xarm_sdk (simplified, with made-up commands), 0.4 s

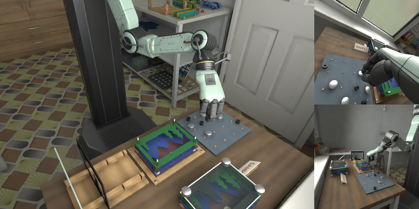R 686 106 806, 1 0 -100, 88 -47 0, 3, tips 20 45 148, 31 64 149, 7 69 150, -13 52 68. Base. Camera 1057 -388 1304, -65 45 -61, 57 82 1
arm.set_servo_cartesian([686.2, 106.0, 806.2, 179.7, -0.4, 61.9])
arm.set_gripper_position(19)
arm.move_thumb(19.5, 45.0, 148.2)
arm.move_index(31.2, 64.2, 149.5)
arm.move_middle(7.4, 69.3, 149.9)
arm.move_ring(-13.4, 51.8, 67.6)
base.move(0.0, 0.0, 0.0)

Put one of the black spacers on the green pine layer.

arm.set_servo_cartesian([642.2, 27.1, 825.6, 180.0, 0.0, 61.8])
arm.set_gripper_position(0)
arm.move_thumb(20.1, 55.8, 144.6)
arm.move_index(29.8, 60.7, 148.1)
arm.move_middle(7.3, 62.6, 146.8)
arm.move_ring(-13.4, 51.9, 67.6)
base.move(-0.1, 0.0, 0.0)
